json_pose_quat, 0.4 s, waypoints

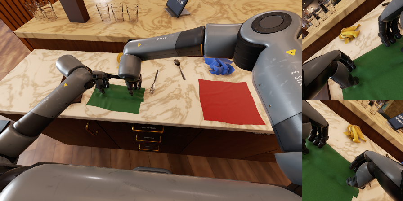R 508 135 42, -15 6 -99, 99 1 -15, 27, tips 17 25 124, 25 68 125, 6 68 125, -15 69 121. L 512 288 33, -14 -7 -99, -99 -1 14, 26, tips 17 -25 124, 25 -68 124, 6 -68 125, -14 -68 121. Base. Head 5 56. Camera 121 6 529, 56 5 -83, 8 -100 0
{"right": {"position": [0.508, 0.135, 0.042], "rotation": [0.077, -0.704, -0.705, 0.031], "gripper": 0.027, "thumb": [0.017, 0.025, 0.124], "index": [0.025, 0.068, 0.125], "middle": [0.006, 0.068, 0.125], "ring": [-0.015, 0.069, 0.121]}, "left": {"position": [0.512, 0.288, 0.033], "rotation": [0.073, 0.708, -0.701, -0.026], "gripper": 0.026, "thumb": [0.017, -0.025, 0.124], "index": [0.025, -0.068, 0.124], "middle": [0.006, -0.068, 0.125], "ring": [-0.014, -0.068, 0.121]}, "base": [0.000, 0.000, 0.000], "head": [0.083, 0.974]}

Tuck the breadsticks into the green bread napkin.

{"right": {"position": [0.493, 0.134, 0.034], "rotation": [0.076, -0.704, -0.705, 0.032], "thumb": [0.017, 0.024, 0.124]}, "left": {"position": [0.512, 0.288, 0.032], "middle": [0.006, -0.068, 0.124], "ring": [-0.015, -0.068, 0.121]}}
